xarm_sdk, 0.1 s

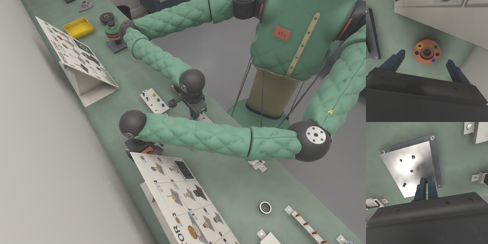R 581 -233 60, 0 0 -100, -40 -92 0, 6. L 815 -304 69, 0 0 -100, 92 -40 0, 106. Base. Camera 1000 23 809, -42 -32 -85, -51 86 -7
right.set_servo_cartesian([581.1, -232.8, 59.6, -179.9, -0.2, -23.6])
right.set_gripper_position(50)
left.set_servo_cartesian([815.1, -303.9, 68.8, -179.9, 0.2, 66.3])
left.set_gripper_position(816)
base.move(0.0, 0.0, 0.0)

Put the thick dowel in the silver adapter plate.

right.set_servo_cartesian([581.4, -233.0, 59.7, -179.9, -0.2, -23.6])
right.set_gripper_position(3)
left.set_servo_cartesian([815.2, -303.7, 68.7, -179.9, 0.2, 66.3])
